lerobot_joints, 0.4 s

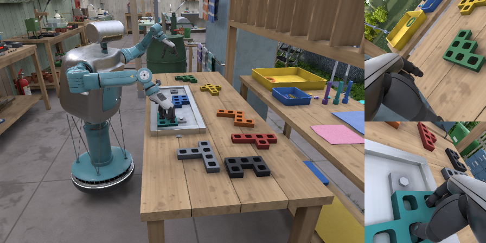R joints 124 54 -102 82 71 -67 55, 692 -388 883, 1 3 -100, 92 -38 0, 15, tips 15 27 124, 15 70 125, 6 44 63. L joints 143 99 -82 123 88 -97 31, 418 460 992, 0 0 -100, -98 -17 0, 72, tips 15 12 123, 15 -105 124, 6 -43 75. Torso joints 123. Base. Camera 1051 -1337 1380, -26 86 -44, 96 29 -1
{"right_j1.pos": 124.1, "right_j2.pos": 54.3, "right_j3.pos": -102.4, "right_j4.pos": 82.1, "right_j5.pos": 70.6, "right_j6.pos": -67.1, "right_j7.pos": 55.5, "right_grip.pos": 16, "right_thumb_x.pos": 15.2, "right_thumb_y.pos": 26.9, "right_thumb_z.pos": 124.0, "right_index_x.pos": 15.5, "right_index_y.pos": 69.5, "right_index_z.pos": 124.8, "right_middle_x.pos": 6.2, "right_middle_y.pos": 44.5, "right_middle_z.pos": 63.1, "left_j1.pos": 143.2, "left_j2.pos": 99.3, "left_j3.pos": -82.3, "left_j4.pos": 123.1, "left_j5.pos": 87.9, "left_j6.pos": -97.2, "left_j7.pos": 31.4, "left_grip.pos": 75, "left_thumb_x.pos": 15.2, "left_thumb_y.pos": 12.3, "left_thumb_z.pos": 123.0, "left_index_x.pos": 15.1, "left_index_y.pos": -105.4, "left_index_z.pos": 123.7, "left_middle_x.pos": 6.0, "left_middle_y.pos": -43.3, "left_middle_z.pos": 74.6, "t1.pos": 122.7, "forward.pos": 0.0, "left.pos": 0.0, "turn_left.pos": 0.0}

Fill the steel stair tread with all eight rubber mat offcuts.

{"right_j1.pos": 124.1, "right_j2.pos": 54.2, "right_j3.pos": -102.4, "right_j4.pos": 82.0, "right_j5.pos": 70.7, "right_j6.pos": -67.1, "right_j7.pos": 55.4, "right_grip.pos": 16, "right_thumb_x.pos": 15.2, "right_thumb_y.pos": 25.9, "right_thumb_z.pos": 124.0, "right_index_x.pos": 15.4, "right_index_y.pos": 70.6, "right_index_z.pos": 124.8, "right_middle_x.pos": 6.2, "right_middle_y.pos": 44.5, "right_middle_z.pos": 63.1, "left_j1.pos": 141.3, "left_j2.pos": 96.7, "left_j3.pos": -83.5, "left_j4.pos": 119.9, "left_j5.pos": 86.7, "left_j6.pos": -94.3, "left_j7.pos": 30.2, "left_grip.pos": 52, "left_thumb_x.pos": 15.3, "left_thumb_y.pos": -2.3, "left_thumb_z.pos": 124.3, "left_index_x.pos": 15.1, "left_index_y.pos": -86.7, "left_index_z.pos": 125.5, "left_middle_x.pos": 6.1, "left_middle_y.pos": -43.3, "left_middle_z.pos": 74.1, "t1.pos": 122.7, "forward.pos": 0.0, "left.pos": -0.1, "turn_left.pos": 0.0}
